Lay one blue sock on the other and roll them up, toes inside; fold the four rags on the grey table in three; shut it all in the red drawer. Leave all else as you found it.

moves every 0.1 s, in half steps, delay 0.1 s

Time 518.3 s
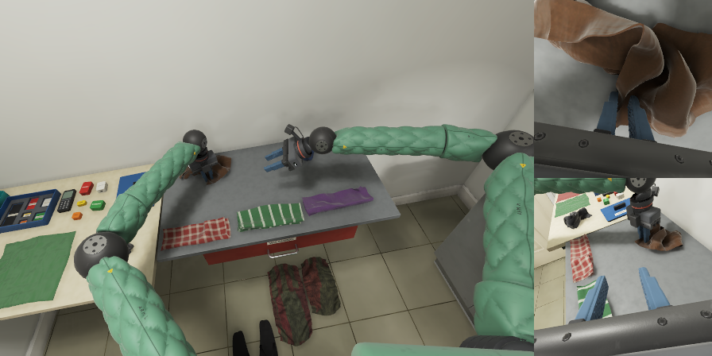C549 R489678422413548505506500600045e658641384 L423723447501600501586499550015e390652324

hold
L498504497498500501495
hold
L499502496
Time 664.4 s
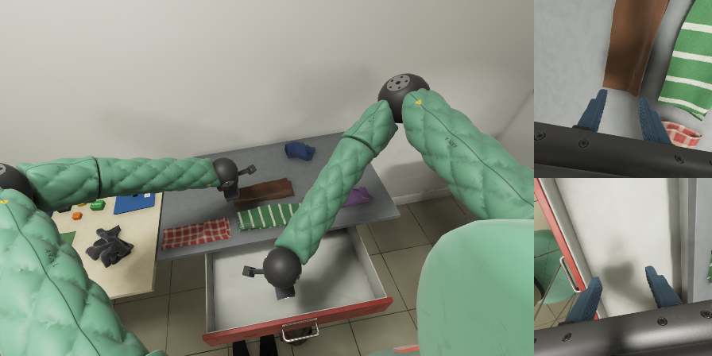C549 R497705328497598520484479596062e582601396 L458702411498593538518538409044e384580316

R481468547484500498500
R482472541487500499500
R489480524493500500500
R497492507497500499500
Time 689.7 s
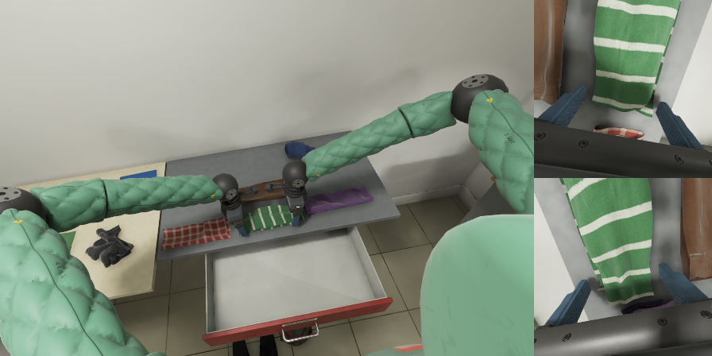C549 R509720396492600499483500599098e625605396 L464720388513599503516500401099e381595314

R502510496 L502508499
L502504499
R502500499
hold
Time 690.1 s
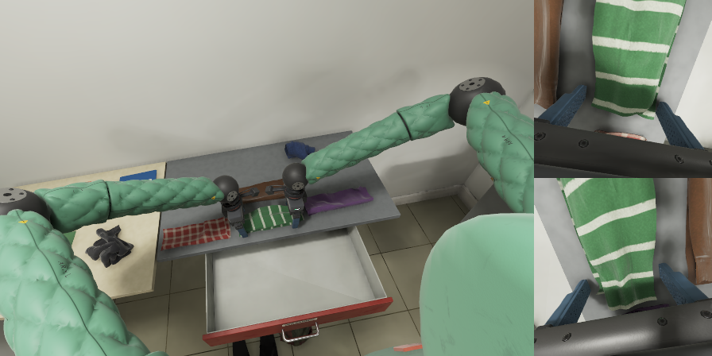C549 R509723396492600498483500599098e625607396 L464723388513599503516500401100e381596314

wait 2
R502498499 L502498496
L502500496
R502500499 L502500499
R502500499501500502488 L502500499500500500486
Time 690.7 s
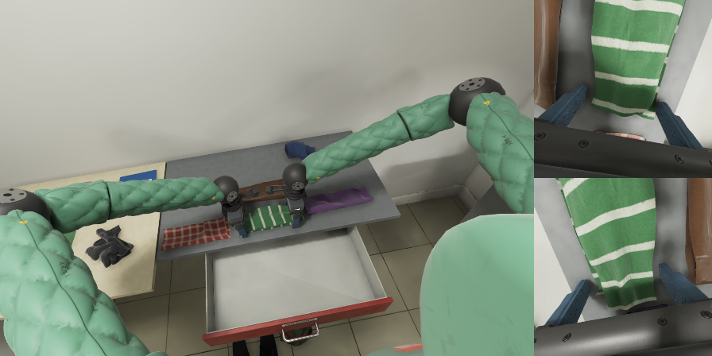C549 R509723396492600499483500599098e625607396 L465723388513599502516500401099e381596314

hold
R502498499
L502500499
R501498497500500500490 L502500499500500500490
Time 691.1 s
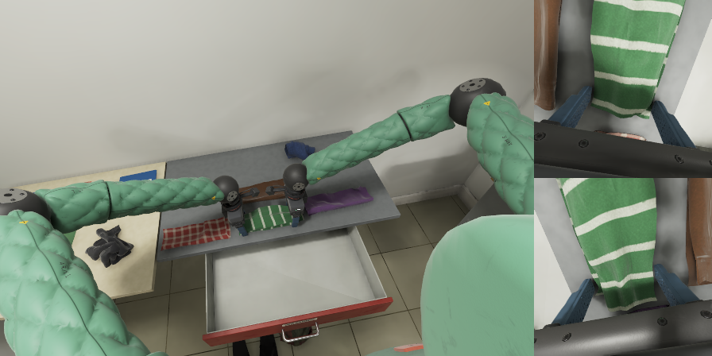C549 R510723396492600499483500599085e625607396 L465723388513599502516500401086e381596314

hold
L502500499503500501497
R502500499
R502500499500500500490 L502500499503500501490
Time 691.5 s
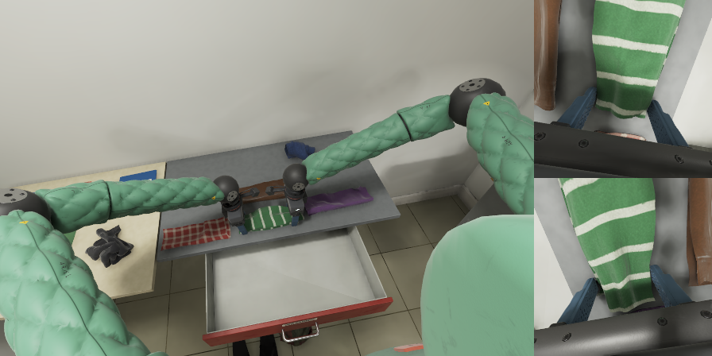C549 R509723396492600499483500599076e625608396 L465723388513599502516500401073e381597314

L502500499500500500490
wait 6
L502498499
hold
L502500499503500501503
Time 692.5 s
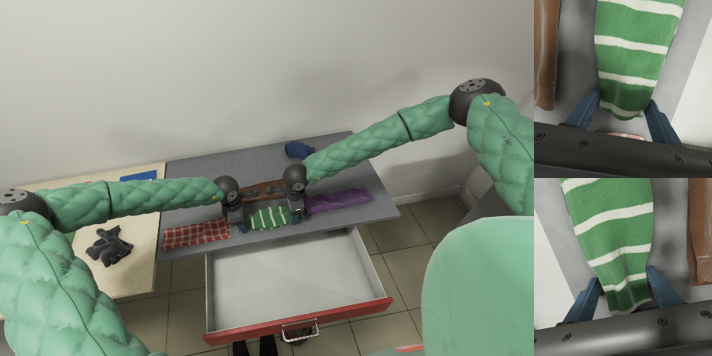C549 R509723396492600499483500599065e625608396 L465723388514599502516499401063e381597315

hold
hold
L502500499500500500497
hold
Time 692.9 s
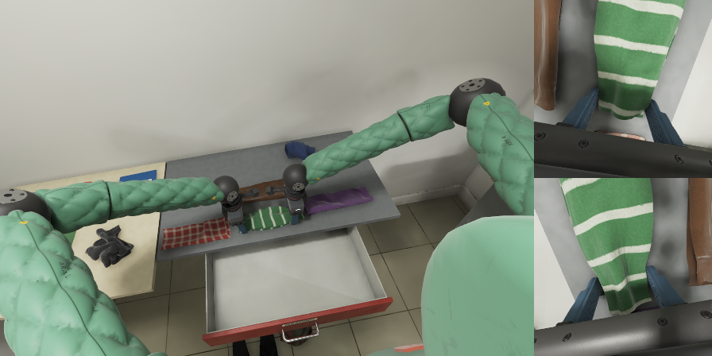C549 R509723396492600499483500599065e625608396 L465723388513599502516500401066e381597314

hold
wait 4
L501498497501500502503
L501500497
L502500499
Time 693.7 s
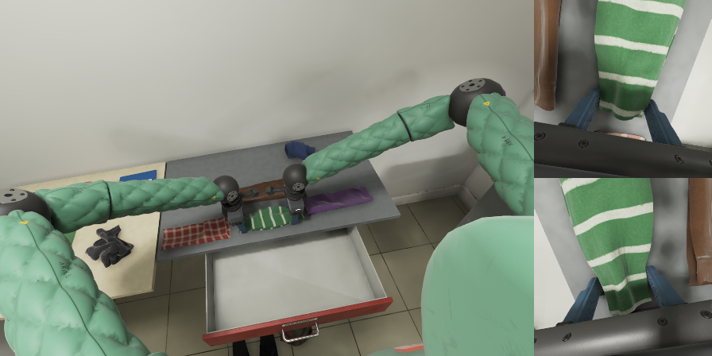C549 R509723396492600499483500599065e625608396 L465723388513599502516500401063e382596315

L502500499502500499500
L502500499502500499497
hold
hold
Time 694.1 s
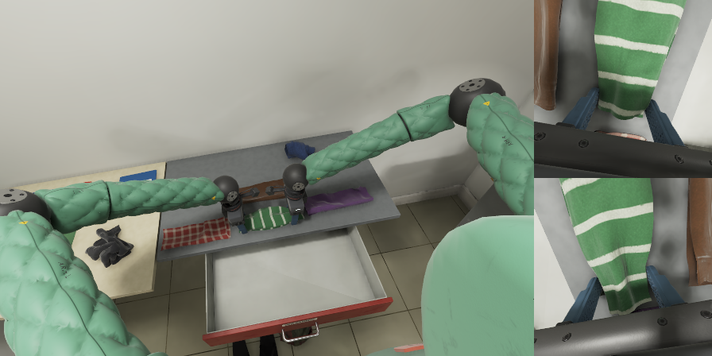C549 R509723396492600499483500599065e625608396 L465723388513599502516500401063e381597314

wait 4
L502498499
hold
L502500499500500500503
hold
hold
L501500497501500502497
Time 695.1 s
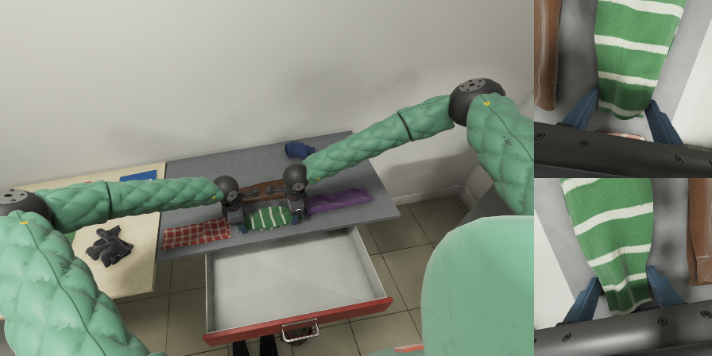C549 R509723396492600499483500599065e625608396 L465723388514599502516500401066e381597314

hold
hold
L502500499502500499500
hold
hold
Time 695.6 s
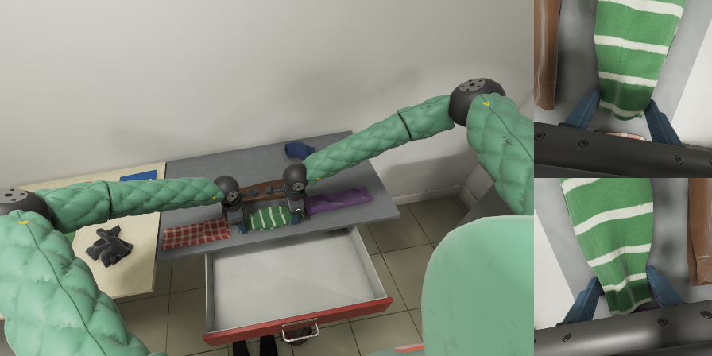C549 R509723396492600499483500599065e625608396 L465723388513599502516500401063e381597314

L502500499500500500503
R502502499
hold
R502500499
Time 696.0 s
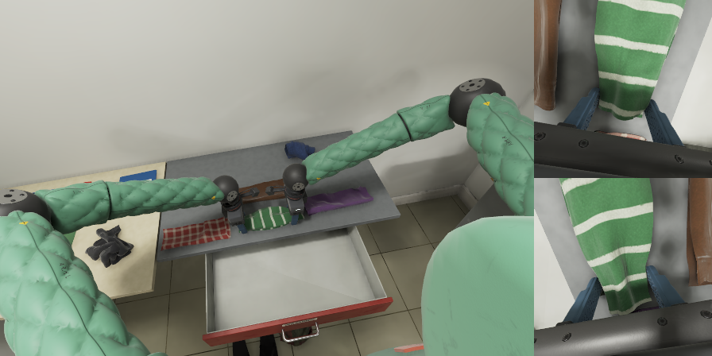C549 R509723396492600499483500599065e625608396 L465723388514599502516500401066e381597314

L502498499501500502497
hold
L502500499
hold
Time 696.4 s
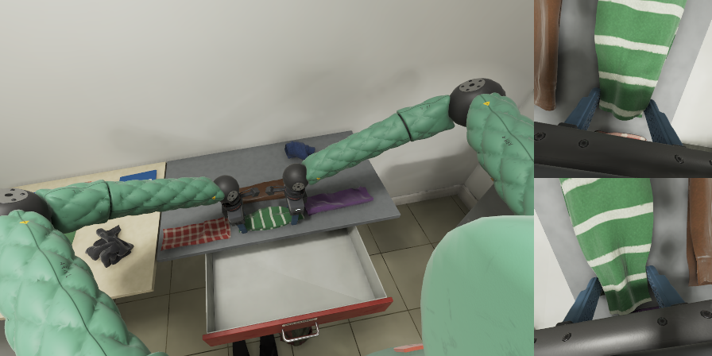C549 R509723396492600499483500599065e625608396 L465723388513599502516500401063e382597315

R502500499500500500490 L502500499502500499490
hold
hold
R500500500500500500497
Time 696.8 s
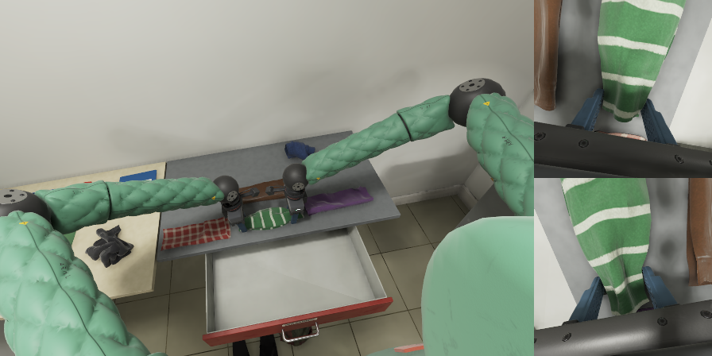C549 R510723396492600499483500599055e625608396 L465723388514599502516500401053e381597314

hold
L501498497
R501500497501500502490 L502498499501500502490
R501500497501500502490 L502500499
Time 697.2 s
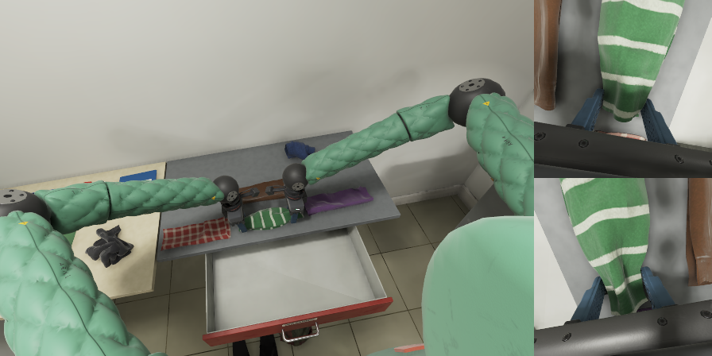C549 R509723396492600499483500599044e625608396 L465723388513599502516500401053e381597314

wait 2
R502500499500500500500
hold
R502500499500500500503
hold
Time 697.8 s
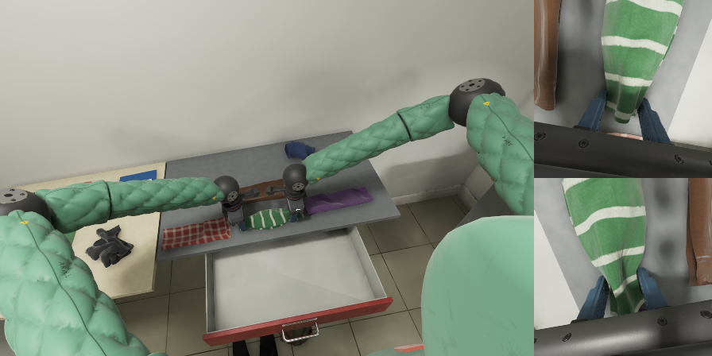C549 R509723396492600499483500599042e625608396 L465723388513599502516500401043e381597315

hold
R500500500500500500497
hold
hold
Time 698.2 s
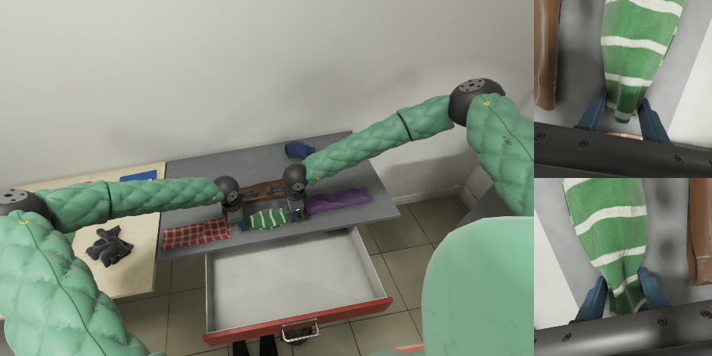C549 R509723396492600499483500599045e625608396 L465723388513599502516500401043e381597315

hold
R502500499501500502496 L502500499502500499496
hold
R502500499500500500496 L500498500500500500496
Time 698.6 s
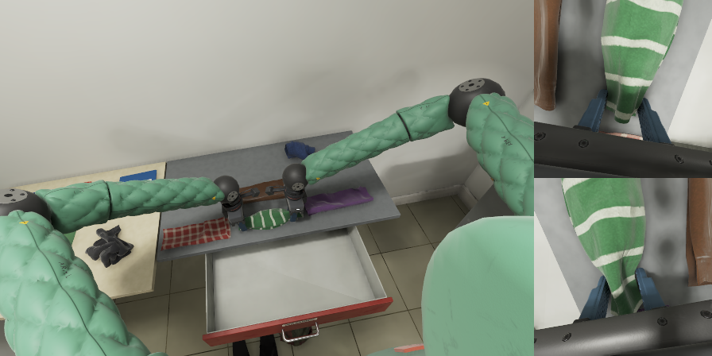C549 R509723396492600499483500599038e625608396 L465723388513599502516500401040e381597314

hold
R502498499500500500496 L502498499500500500496
hold
R502500499501500502496 L502500499501500502496
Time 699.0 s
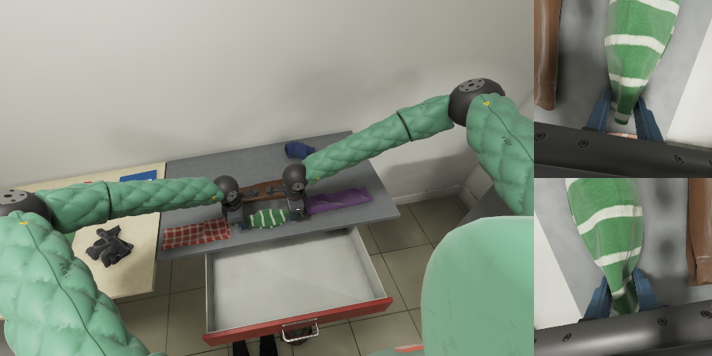C549 R509723396492600499483500599030e625608396 L465723388514599502516500401032e381597314

hold
R501498497500500500500 L501498497502500499497
hold
R501500497
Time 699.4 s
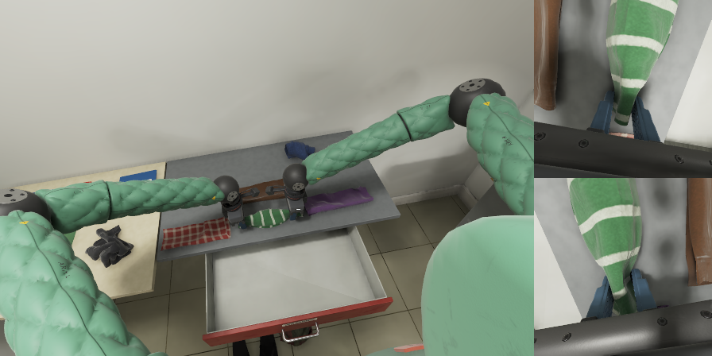C549 R509723396492600499483500599026e625608396 L464723388513599502516500401025e381597314

hold
R502500499500500500496 L502500499500500500496
hold
L502498499500500500496
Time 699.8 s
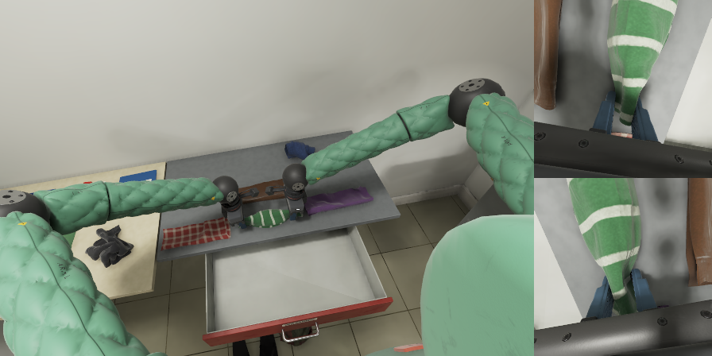C549 R509723396492600499483500599026e625608396 L464723388514599502516500401022e381597314

R502498499500500500496
L502500499501500502496
R502500499501500502496
L502498499500500500496
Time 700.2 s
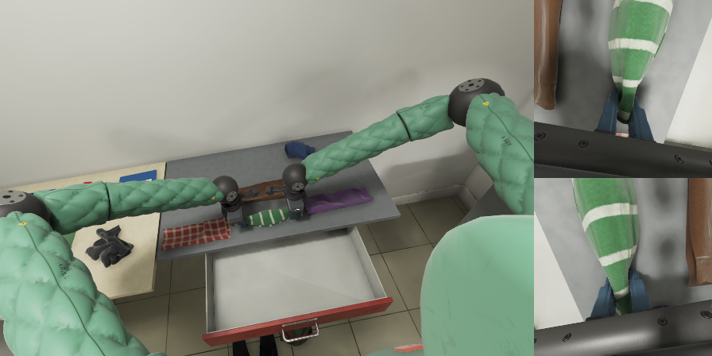C549 R509723396492600499483500599019e625608396 L464723388514599503516500401015e381597314

R502500496500500500496
L502500499500500500497
R502500499500500500497
L503498498500500500497
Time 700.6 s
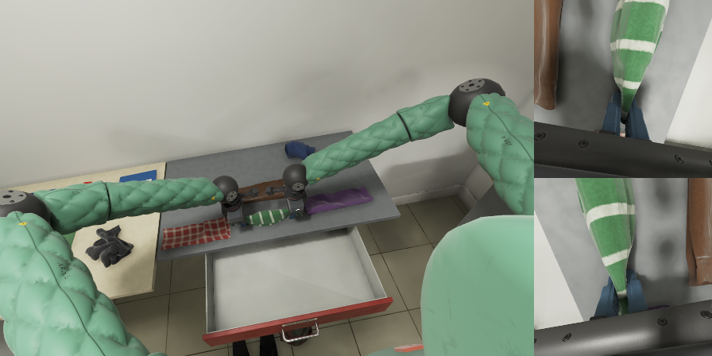C549 R509723396492600499483500599012e625608396 L464723388514599502516500401008e381597314

R502500499500500500497
hold
R502498499
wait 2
R502494499 L501496497
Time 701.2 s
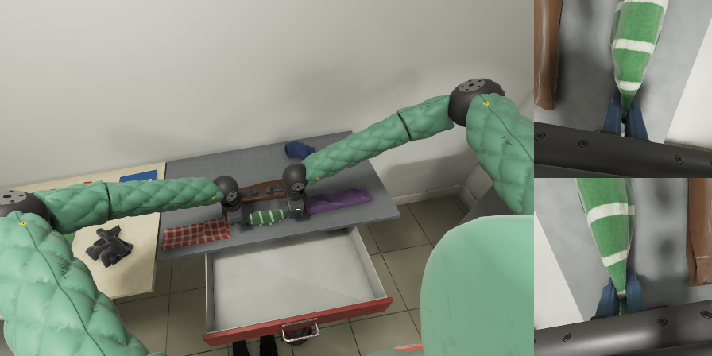C549 R509723396492600499483500599011e625608396 L465723388514599502516500401006e381597314

R502490499499500503500 L501492497
R502488499 L502490499501498502500
R503486498 L502488499
R503480498 L502482499
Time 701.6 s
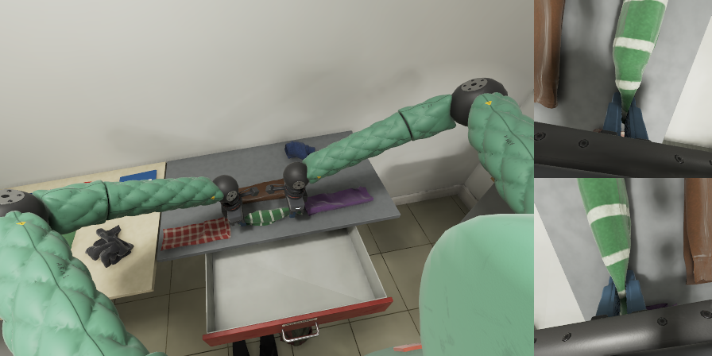C549 R509722396491600498483500599010e626607396 L465721388513599503517501401006e381596314

R501474497 L502474499
R501470497 L502470499
R503472498 L502470499
R502472499 L502470499
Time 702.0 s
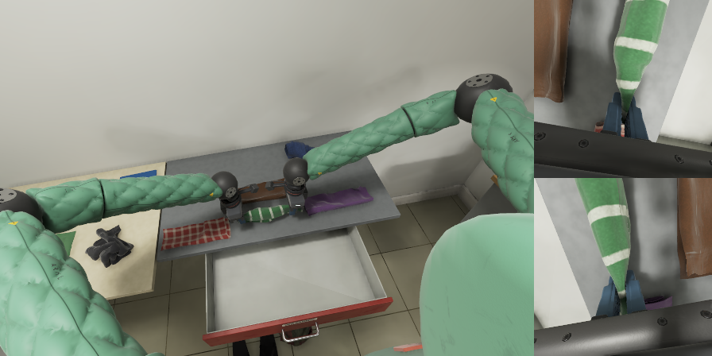C549 R510716396491600498483500599010e627605395 L464717388513599503517501401006e380594313

R502472499 L502472499
R502482499 L501484497
L501494497498500501500
hold
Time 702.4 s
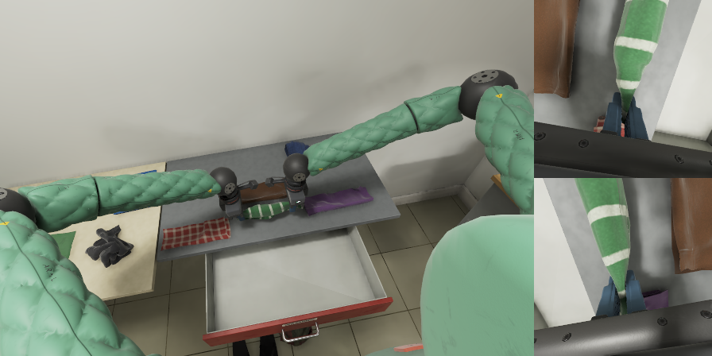C549 R510712396491600499483500599010e629602395 L464712388513599503517501401006e379592311

L502498499500500500500
hold
R514496488 L514496488
R529494476e517498496 L529494476e513502516
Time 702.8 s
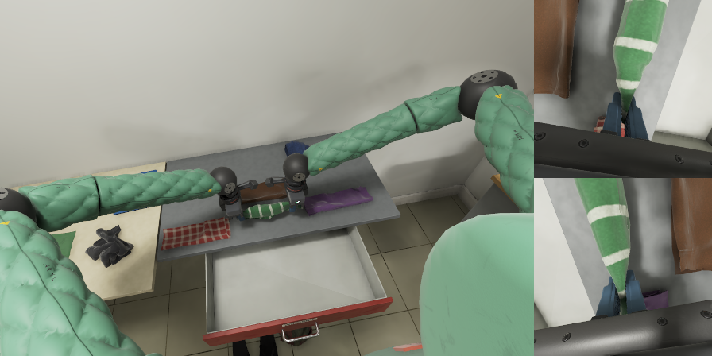C549 R510713396491600498483500599010e628602395 L465713388513599502517500401006e379592312

R541494468 L541494468e515500519
R543494467 L543492467e514504517
R543496467 L543494467e514508517
R539494469 L541494468e514508517
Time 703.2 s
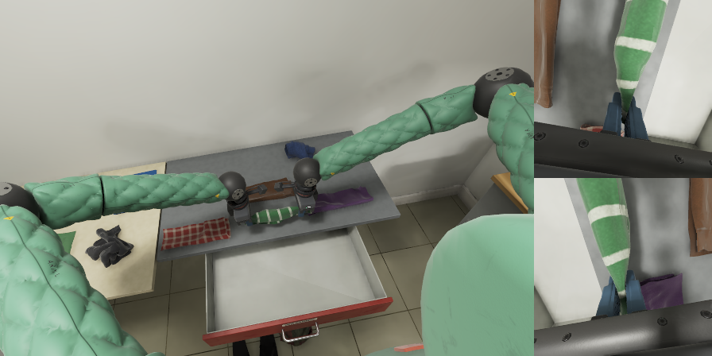C549 R518712389491600499483500599010e635601394 L473712381513599502517500401006e381590313

R538494470 L539494469e514508517
R540494466 L541494468e515506519
R540494466 L541494468499500498500e514508517
R541494468 L541494468e514508517
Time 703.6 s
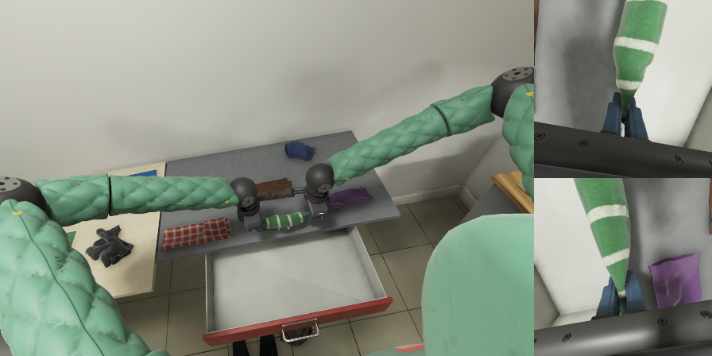C549 R527711382491600499483500599010e643600391 L482711375513599502517500401006e383590316

R543496467 L540496466e519506521
R538494467 L539494469
R538502467 L540500466
R535510467 L537508468
